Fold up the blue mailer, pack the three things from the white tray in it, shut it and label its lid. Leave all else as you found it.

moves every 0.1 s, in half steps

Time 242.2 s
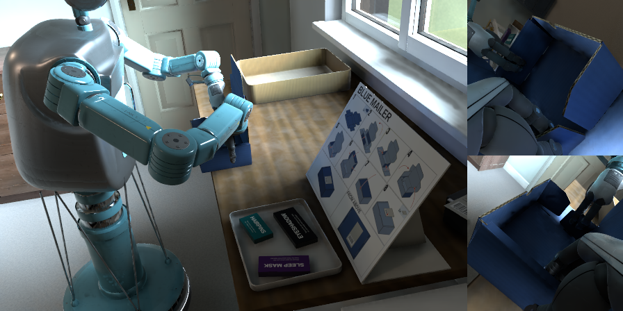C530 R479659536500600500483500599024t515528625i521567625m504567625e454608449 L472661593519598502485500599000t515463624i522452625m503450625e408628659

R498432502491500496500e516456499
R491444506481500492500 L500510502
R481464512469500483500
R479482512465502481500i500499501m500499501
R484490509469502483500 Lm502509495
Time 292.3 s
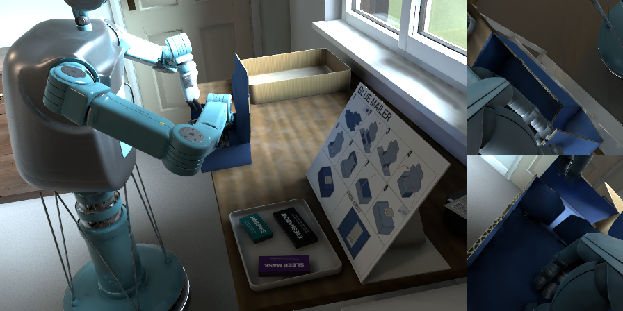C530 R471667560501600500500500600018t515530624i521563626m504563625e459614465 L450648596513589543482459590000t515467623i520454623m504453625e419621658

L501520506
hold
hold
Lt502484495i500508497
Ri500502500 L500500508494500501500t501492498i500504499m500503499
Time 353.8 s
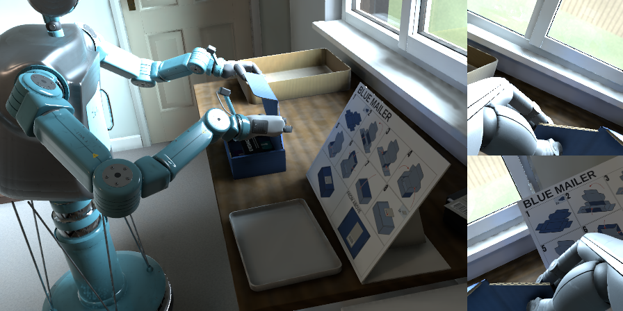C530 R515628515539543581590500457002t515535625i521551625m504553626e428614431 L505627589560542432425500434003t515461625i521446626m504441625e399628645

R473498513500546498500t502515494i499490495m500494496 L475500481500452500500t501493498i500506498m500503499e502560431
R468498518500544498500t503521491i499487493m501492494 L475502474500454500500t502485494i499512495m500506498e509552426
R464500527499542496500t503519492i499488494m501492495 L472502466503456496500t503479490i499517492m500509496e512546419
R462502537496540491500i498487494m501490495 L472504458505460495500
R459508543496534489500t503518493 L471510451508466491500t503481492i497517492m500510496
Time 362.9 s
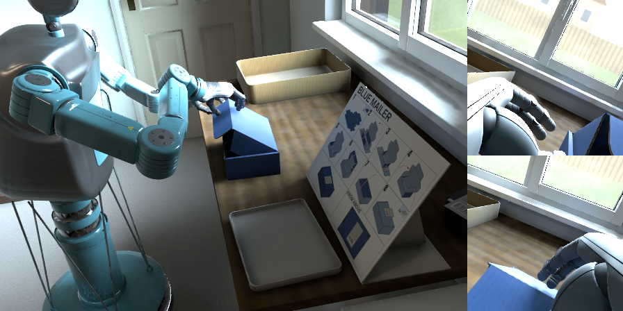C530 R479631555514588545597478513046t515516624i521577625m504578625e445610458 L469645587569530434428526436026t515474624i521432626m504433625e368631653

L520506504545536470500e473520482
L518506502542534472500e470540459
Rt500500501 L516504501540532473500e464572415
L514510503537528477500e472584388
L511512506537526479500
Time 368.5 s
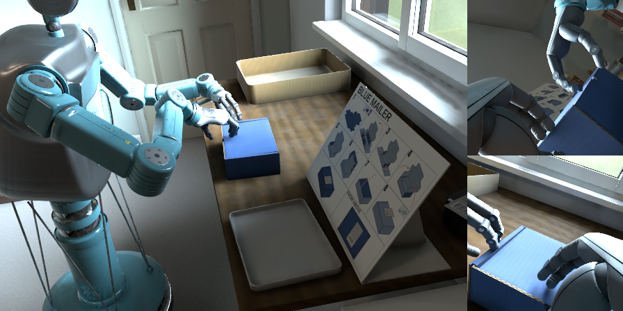C530 R472650552507590543599488508045t515517625i521577625m505577625e439620456 L482655582545568441477572566026t515474624i521432625m504433625e388644633

Rm499497501
R498510502499500504500
hold
hold
E499499
Rm499497500 E485495
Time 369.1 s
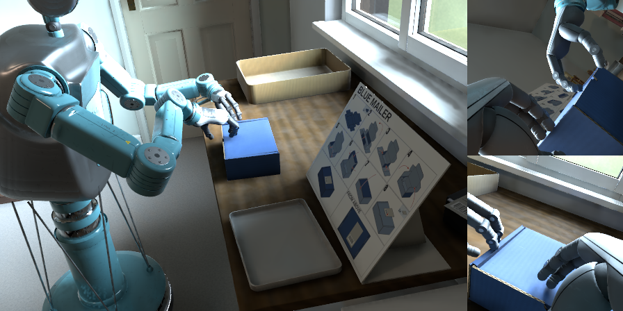C530 R472650552507590543599488508046t515517625i521577625m504577625e439620456 L482655582545568441477572566026t515474624i521432625m504433625e388644633

E459486
E426475
Rm499497501 E395465
E370456
E355451
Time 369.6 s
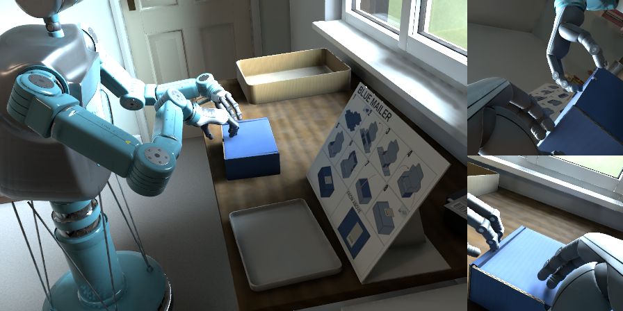C530 R471650552507590543599488508046t515517625i521577625m504578625e439620456 L482655582545568441477572566026t515474624i521432625m504433625e388644633

R500512500 E351450
E358452
E376458
E404468
Li501508499 E438479
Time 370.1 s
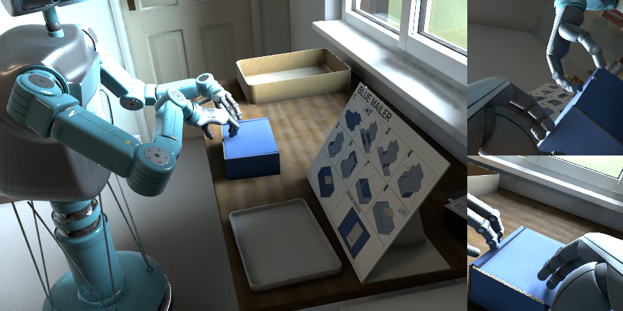C530 R472650552507590543599488508045t515517625i521577625m504577625e439620456 L482655582545568441477572566026t515474624i521432625m504433625e388644633

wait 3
Li500507498
hold
hold
Li499507498
Rm499498500 E507500
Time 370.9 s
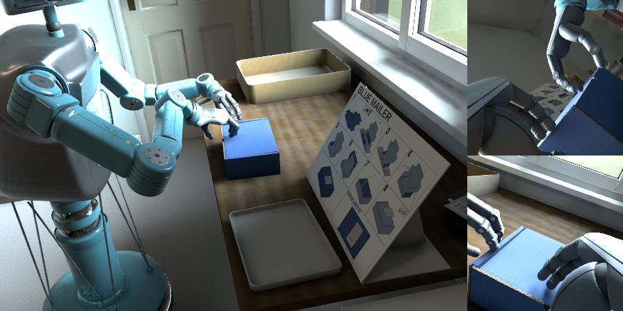C530 R472650552507590543599488508045t515517625i521577625m504577625e439620456 L482654582545568441477572565026t515474624i522433625m504432625e388644633

E523500
E546500
Rm499498501 E572500
E597500
E620500
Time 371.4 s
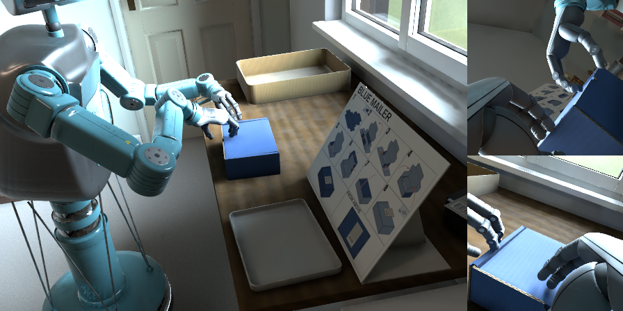C530 R472650552507590543599488508046t515517625i521577625m504577625e439620456 L482655582545568441477572566026t515474624i521433625m504432625e388644633

E640500
Li500506499 E656500
E667500
E674500
E676500
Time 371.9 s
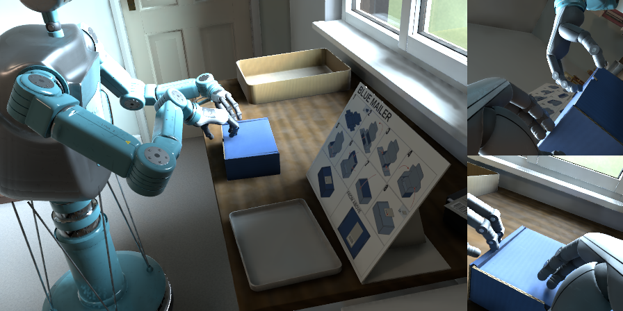C530 R472650552507590543599488508046t515517625i521577625m504577625e439620456 L482655582545568441477572566026t515474624i521433625m504432625e388644633

E673500
E665501
E652501
Rm499499501 E635500
E614500
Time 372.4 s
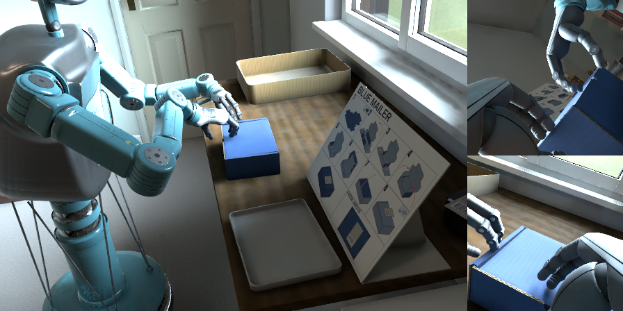C530 R472650552507590543599488508046t515517625i521577625m504577625e439620456 L482655582545568441477572566026t515474624i521433625m504432625e388644633

E590500
Li501507499 E564500
E537500
hold
hold
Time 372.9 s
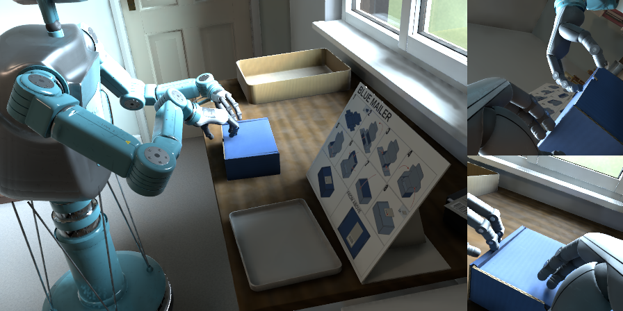C530 R472650552507590543599488508046t515517625i521577625m504577625e439620456 L482655582545568441477572565026t515474624i522433626m504432625e388644633

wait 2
Li499507499
hold
E499500
Li500507498 E485505
E459515
E426527
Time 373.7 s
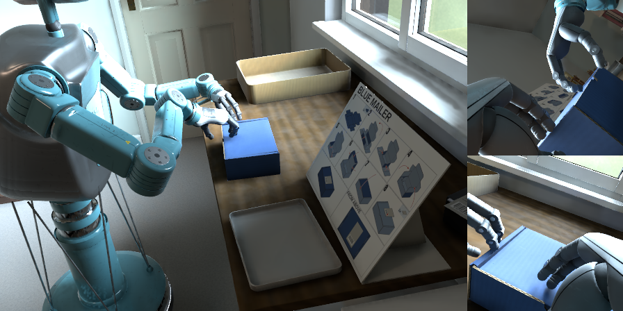C530 R472650552507590543599488508046t515517625i521577625m504577625e439620456 L482655582545568441477572566026t515474624i521433625m504432625e388644633

E395538
E370547
E355552
E350554
E358551
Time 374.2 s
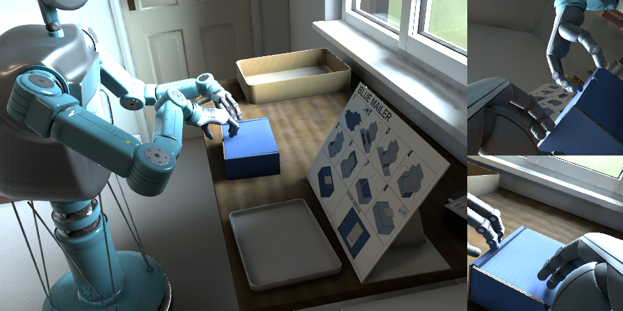C530 R472650552507590543599488508046t515517625i521577625m504577625e439620456 L482655582545568441477572566026t515474624i521433625m504432625e388644633

Rm500499501 E376545
Li500506499 E404535
E438522
Rm499499501
hold
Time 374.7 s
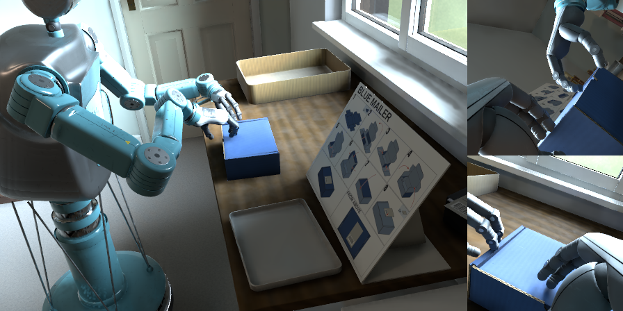C530 R472650552507590543599488508046t515517625i521577625m504577625e439620456 L482655582545568441477572566026t515474624i521433625m504432625e388644633

hold
hold
hold
hold
R500500500
R498486498e508486500 L500510500
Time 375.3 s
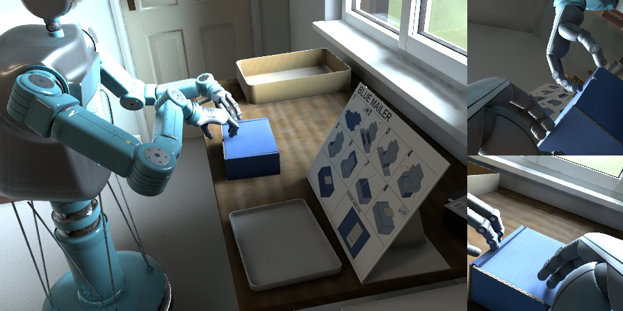C530 R471650552506590543599489508046t515517625i521577625m504578626e440620456 L482655582545568441477572565026t515474624i521433625m504432625e388644633

R501468488e510476491 L500502502
R499452472 L502492506
R499452446m501501499 L509476512502496502500
R496458428 L521462521502494504500
R495468432 L539452528501488510500i500497500
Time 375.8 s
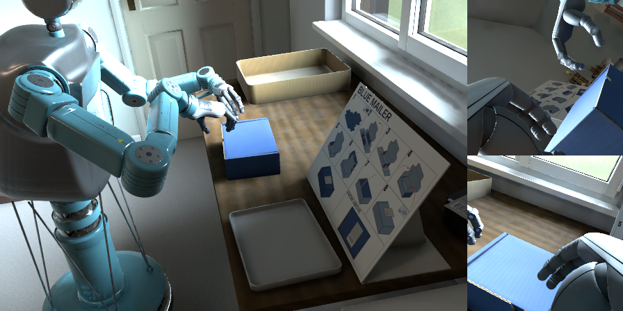C530 R470639539506590543599490508046t515517625i521577625m504577625e439613446 L485649585544570444473570566023t515474624i521439624m504432625e389641635

R497478448 L554448535501482514500i500495501
R499490472 L562448539501480514500i500495501
L564446541501480514500
L564446539501480514500e550460509
L562448537501480514500e550460505
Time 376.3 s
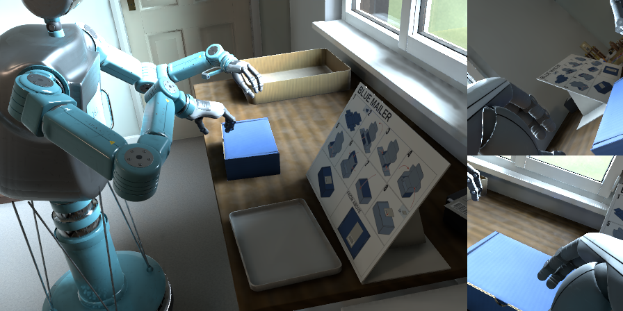C530 R470637534506590543599490508046t515517625i521577625m504578625e437611439 L501634596544576452452565560026t515474624i521433625m504432625e401631640

L551458529501484512500
L537470522502488508500
L519484513
hold
L500500500500498500500
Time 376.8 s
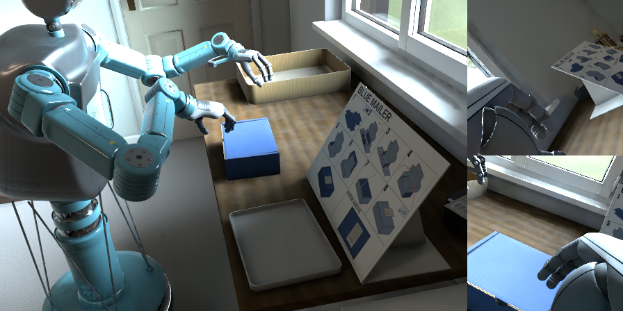C530 R470637534506590543599490508046t515517625i521577625m504578625e437611440 L508629600543579456445562556026t515474624i521433625m504432625e408625641

hold
L500500500500500500500
hold
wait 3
R500500498
hold
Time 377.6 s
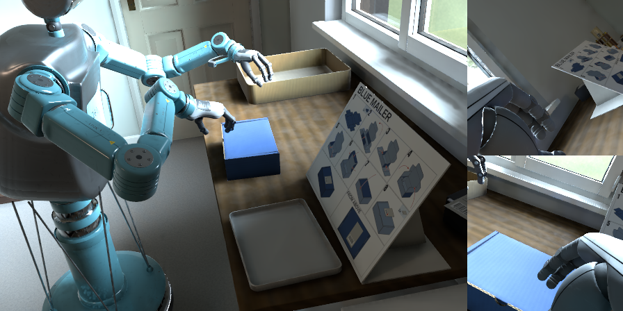C530 R470637534506590543599490508046t515517625i521577625m504578625e437611439 L508629600543579456445562556026t515474624i521433625m504432625e408625641

hold
hold
Le497492512
Re502494498 Le494474530
L500500500e494458542
Le496452542
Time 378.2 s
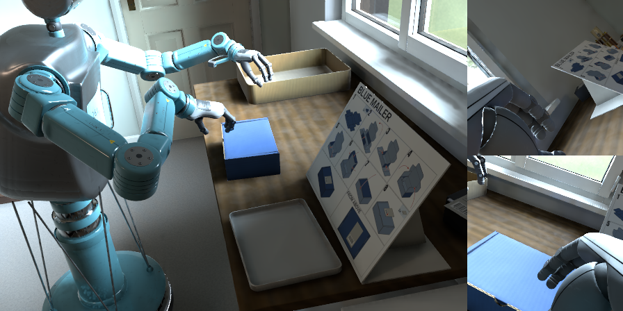C530 R470637534506590543599490508046t515517625i521577625m504578625e437610439 L508629600543579456445562556026t515474624i521433625m504432625e407620646

R500502500 Le498452536
Le498452530
Le501454526
Le503456522
Le503458518
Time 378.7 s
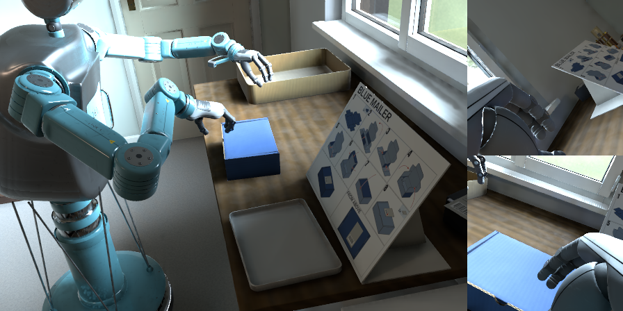C530 R470637534506590543599490508046t515517625i521577625m504578625e437610439 L508629600543579456445562556026t515474624i521433625m504432625e407608654

Le503458514
Le505460510
Le506462508
Le506464506
Le506466504
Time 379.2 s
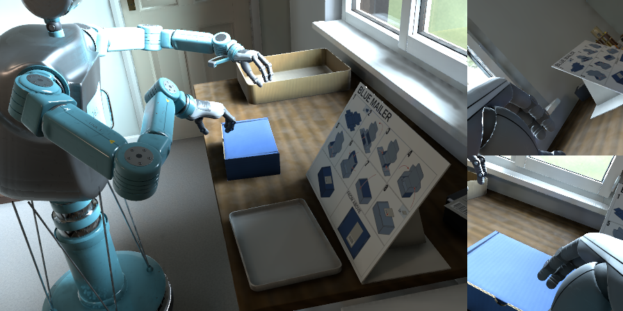C530 R470637534506590543599490508046t515517625i521577625m504578625e437610439 L508629600543579456445562556026t515474624i521433625m504432625e408598657

Le508466502
Le508468502
Le508468500
Le510470499
Le508470498
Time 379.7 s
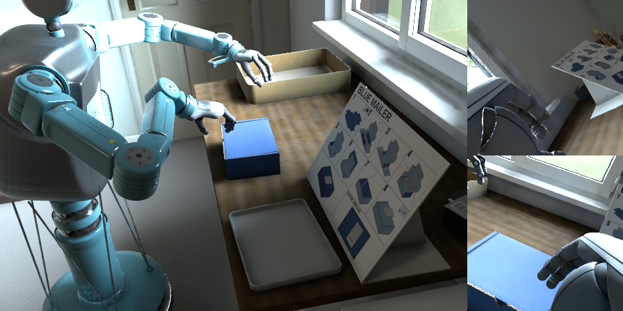C530 R470637534506590543599490508046t515517625i521577625m504578625e437610439 L508629600543579456445562556026t515474624i521433625m504432625e410589657

Le510470497
Lt500502500i500498500m500499500e508470496
L503492490500496504500t500507500i500493500m500493500
L507484476499488510500i500493500
L514470459497478520500
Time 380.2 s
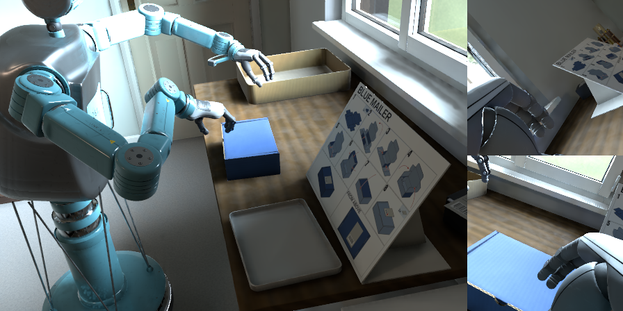C530 R470637534506590543599490508046t515517625i521577625m504578625e437610439 L509628598542580458441560554037t515479624i521428625m504427625e412582656

L519458443497472526500
L523452433497468528500
L523452433496466530500
L523454435496464530500
L523454437498466530500
